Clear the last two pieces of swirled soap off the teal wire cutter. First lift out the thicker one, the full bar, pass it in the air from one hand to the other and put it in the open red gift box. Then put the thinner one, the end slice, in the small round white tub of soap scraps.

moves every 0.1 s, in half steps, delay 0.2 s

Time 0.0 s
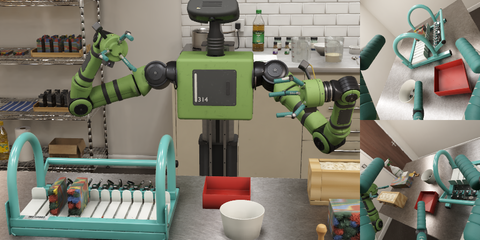C517 R455586711538507408408508463102e404642785 L566614683401507492493514599102e622663732

hold
R494506491502502502500
R484516478503502505500
R468532457508506510500
R455552433513508517500
R446572415518508522500
R444588405521508527496
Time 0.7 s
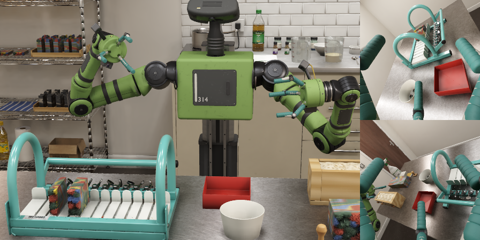C517 R453587709537509407407506464102e404642785 L566614683401507492493514599102e622663732

R447598401524506532500
R451606400524504533488
R455610401523502537500e488442498
R459610404523500537500e496468469
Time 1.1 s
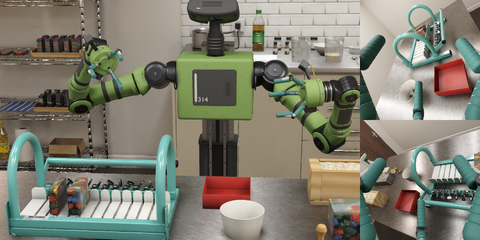C517 R445599695531522408405498467098e403639787 L566614683401507492493514599102e622663732

R463612404522500541492e507500438
R467612403522498543500
R472614400519496549492
R474612397518494553500
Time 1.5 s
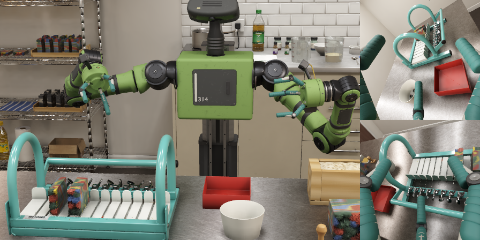C517 R439616681525539411407484467081e402633784 L566614683401507492493514599102e622663733

R470608396515492558491
R465604395513492564500
R455596399511492568496
R450586408510492569500
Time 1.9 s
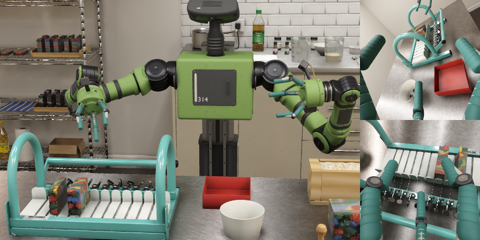C517 R434633665515553416415464462064e406639770 L566614683401507492493514599102e622663732

R450568424507492563500
R458550444506494550500
R470530465503496535500
R484514480
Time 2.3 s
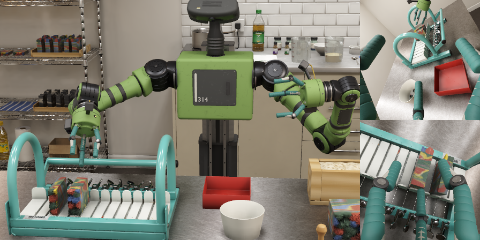C517 R427647651499560420434440456060e412642758 L566614683401507492493514599102e622663732

hold
R496502497499500504500
R498500500
hold
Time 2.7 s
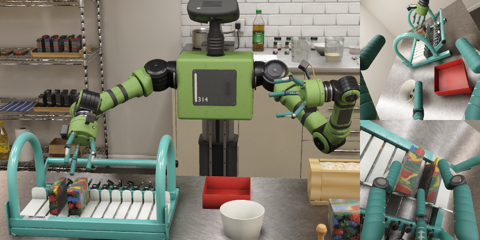C517 R423651646492561421444431453060e414642755 L566614683401507492493514599102e622663732

R500500500
R499508496
R499520487
R497542475
R497566463
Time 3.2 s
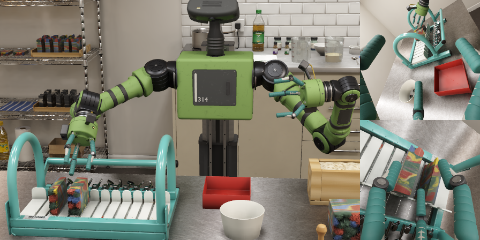C517 R423651646491560421445431454060e414642755 L566614683401507492493514599102e622663732

R497578456
R495580456500502500500
R496568462
R496554471
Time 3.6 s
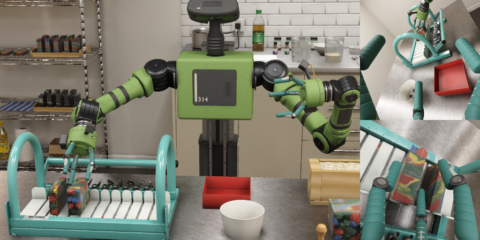C517 R422659641491560421445431454060e417645753 L566614683401507492493514599102e622663732

R498536481500500500471
R502520488
hold
R502506498500500500500
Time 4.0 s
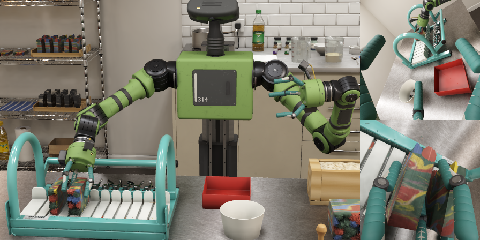C517 R422668636491560421444431454055e420648750 L566614683401507492493514599102e622663732

hold
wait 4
R503488496
R503468496
R503432495
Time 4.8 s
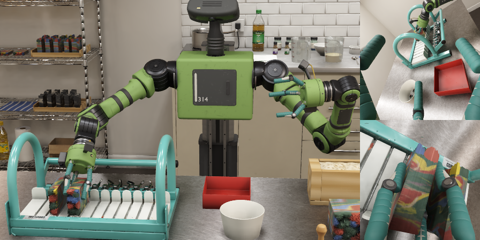C517 R422669636491560420444431454045e421648749 L566614683401507492493514599102e622663732

R506400501500500498500
R518388530505496487500
R534398562510492473500
R549422581514488454500
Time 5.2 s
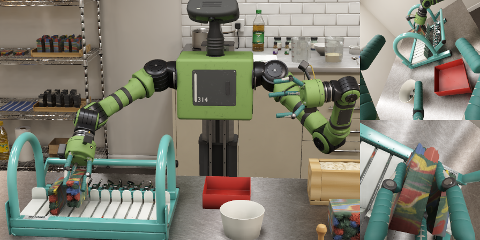C517 R422660635491560421444431454045e420645748 L566614683401507492493514599102e622663732

R560446586517486438500 L498500502
R567460581519488428500 L488502500
R571468574524490425500 L476504499500502500500
R573470570526492424500 L455506501502506502500
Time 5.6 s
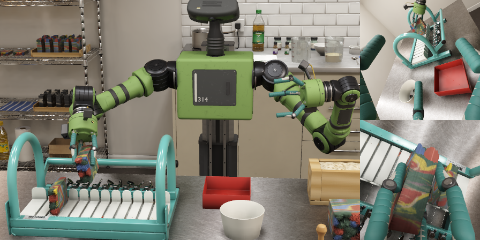C517 R429648646510565425433449447045e416641751 L566614683401507492493514599102e622663732

R574470568530494424500 L434508503504510503500
R576472569532496423500 L413510507507518506500
R578470569532498423500 L398512510509524508493
R580468570532500423500e500530518 L389514514510528510500
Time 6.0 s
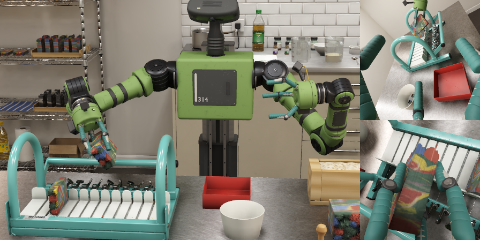C517 R440643657538565435422485439045e414641754 L559615683400506495496513599102e620664731

R583468572532500425500e499534526 L386516517510530510487
R587466573532502425500 L385516521511530508500
R591464576530502423500 L386516526511530508491
R596460579530504423500 L388516528511530508500
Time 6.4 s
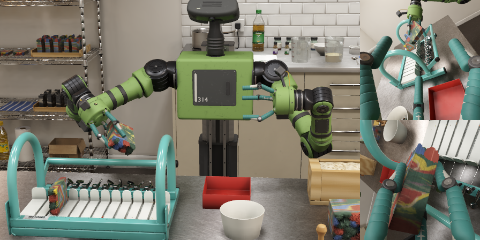C517 R452639667562555445424526440045e413644757 L543617685401501510510508599087e610666727

R600460582528502422500 L389516532511532508491e414512482
R603458585528498424500 L391516533511532508500
R603458587529492426500 L395516535509530506492
R599458584525490436500 L405514534507524506500
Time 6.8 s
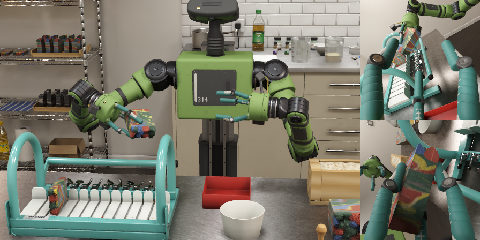C517 R467633679580534450441562448045e413651764 L526619689404496526526503596069e599668724

R592462578520488451500 L418512530505518503500
R577470563515492468500 L438510524
R557478549508494481500 L455506519502506502500
R535486530 L473504511
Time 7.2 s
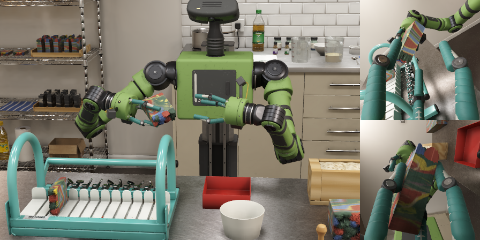C517 R482627691589513457467583456045e414659771 L511622694408492539539500592061e587669722

hold
R507496506 L493502503
hold
hold
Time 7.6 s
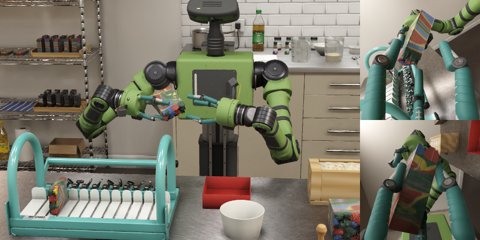C517 R487625696591509459473586457045e415660773 L507622696409491540540500591061e583670722

hold
L487502505
L471502512
L446500524
L426496534
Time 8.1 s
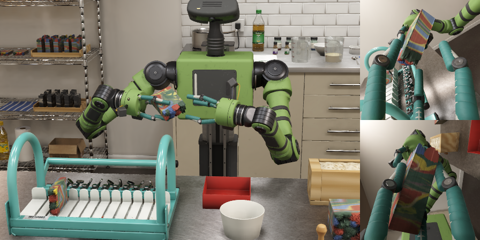C517 R488625696591509459473586457045e415660773 L506622696409491540540500592061e583670723

L419494536
L423492535
L439494528e460500506
L455494521500500500470
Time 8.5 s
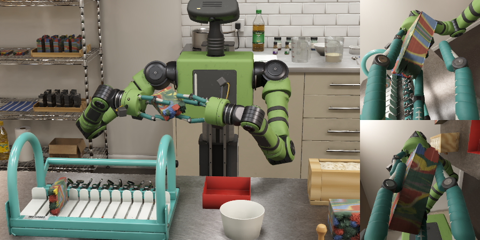C517 R488625696591509459473586457045e415660773 L497622700409491540541500591061e578670723

L473496513
L487496505
hold
hold
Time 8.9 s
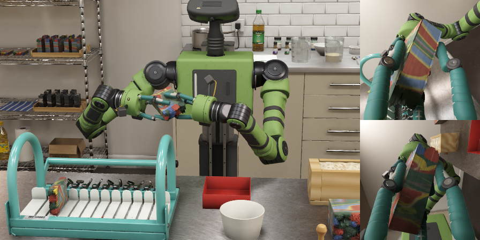C517 R487625696591509459473586457045e415660773 L489621703409491540540500592046e573670724

hold
R504500499502500502514
hold
R502500500
R500502500500500500500 L500498500
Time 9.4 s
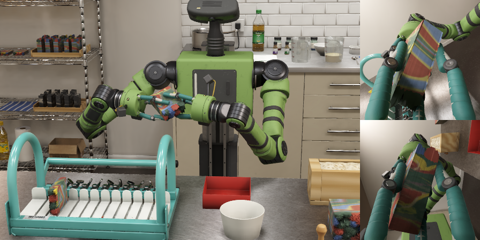C517 R487625696591508459473586457045e415660773 L488621703409491540540500592045e573670724

R491500506 L509500496
R475498513 L525502489
R446496524e491502533 L546512477505494495500
R415494534e488500549 L563526462513484484500
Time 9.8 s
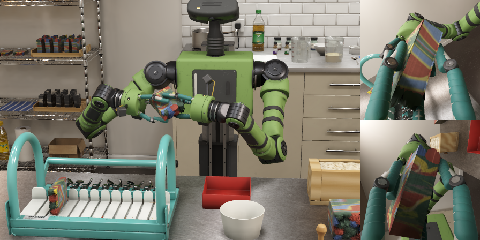C517 R487625696591509459473586458059e415660773 L488621703409491540541500591045e573670724

R389498522501508506500e481488551 L568536457524472472500
R375508495502518519500e473468543 L562540456534462462500
R370522457503532533500 L555542460542458456500
R378532426502542547500 L547542463548452455500
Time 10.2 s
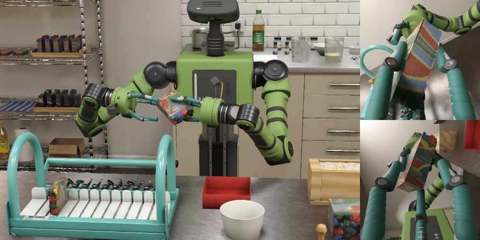C517 R477624700591509459472586458059e413660779 L495624699406494534534493594045e580671724

R387540405502548558497 L542544464550452457500
R393542396503550566500 L542544464552450458500e565488503
R396542393502550570497 L545546462553450460500
R395542395501548574500 L547548461553448460500
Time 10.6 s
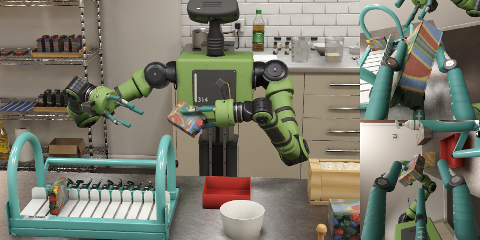C517 R459628692578527444448579466057e408651782 L503631693401512512507466594045e593671725

R395542397499546575500 L551554460555448462500
R394544399498544577500 L556562456554448464500
R394544401498542577495 L563572452556446467500
R395546405498540577500 L570582447556446467500
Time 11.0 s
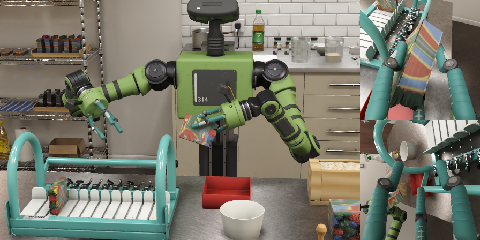C517 R443635676548551428417554483054e405640776 L510638687406532492474444578045e601669725

R396546411500536571500 L572586446549448471500
R398548422500530557500 L570590447539452477500
R409546438500522541500 L556584456528464485500
R427540458 L539572469516476491500
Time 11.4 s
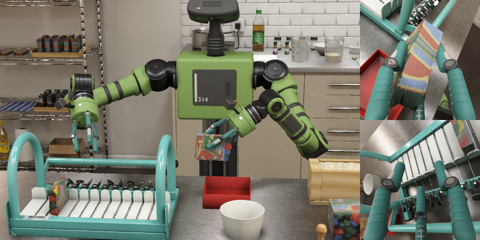C517 R427642661509562422402517502049e408639766 L520650680417552480445432548045e607666725

R450528475 L522550482
R471516490 Le500512512
hold
hold
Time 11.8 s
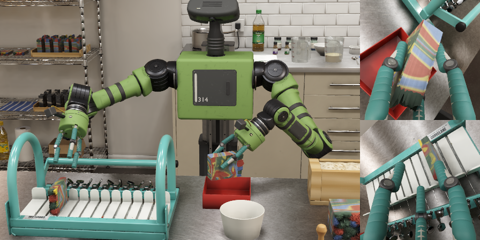C517 R415649653491562422401500511049e410641761 L527662674425560474434431530045e611668729

hold
R500500500
hold
hold
hold
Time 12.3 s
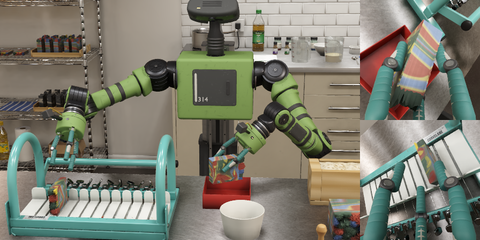C517 R413650652491562422401500512049e410641761 L528663673425561473434431530045e611669730

hold
L500498502
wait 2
L504510499
L507526497500500502500
L507546495
L505562497
L502566498
